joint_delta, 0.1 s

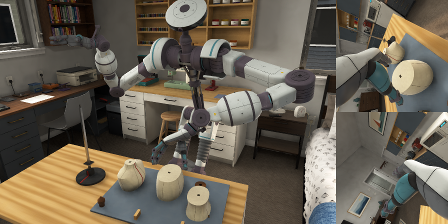R joints 31 53 27 137 -147 65 -60, 604 -449 673, 87 49 6, 49 -87 2, 119, tips 21 -14 152, 30 130 154, 6 130 155. L joints 89 74 -96 126 44 -30 -11, 597 253 150, 51 15 -84, -29 96 0, 119, tips 22 14 152, 30 -129 154, 5 -130 154. Torso joints 513. Camera 1344 821 754, -74 -57 -35, -60 80 -2

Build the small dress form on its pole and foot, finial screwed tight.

Rt500500500i500500500m500500500 L503500498498512501492500t500500500i500500500m500500500
